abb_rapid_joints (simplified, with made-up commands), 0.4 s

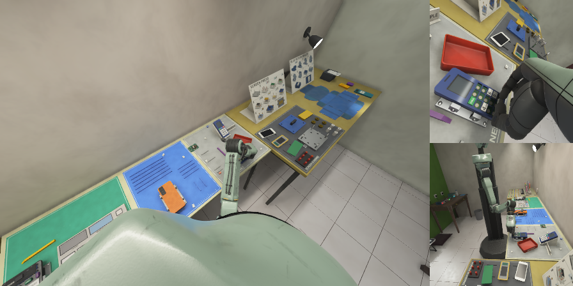R joints -33 11 107 -26 -91 41, 571 221 52, 0 1 -100, 96 -27 0, 2, tips 22 40 129, 25 69 131, 8 54 76, -14 51 68. Torso joints 614. Base. Head 40 52. Camera 88 49 805, 47 40 -78, 64 -76 0
MoveAbsJ [-32.5,11.3,106.8,-26.5,-91.4,41.4], v10, fine, tool0;
g_MoveTo 2.3;
Set_thumb [22.4,40.0,128.6];
Set_index [24.5,69.1,131.1];
Set_middle [7.9,53.7,75.9];
Set_ring [-13.6,50.9,67.5];
Set_torso [613.7];
Set_base [0.0,0.0,0.0];
Set_head [40.1,51.6];

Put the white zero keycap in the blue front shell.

MoveAbsJ [-32.6,11.3,106.6,-26.7,-91.2,41.6], v10, fine, tool0;
g_MoveTo 0.0;
Set_thumb [23.3,44.7,126.5];
Set_index [25.3,64.9,128.6];
Set_middle [7.9,53.2,76.2];
Set_ring [-13.6,50.6,67.9];
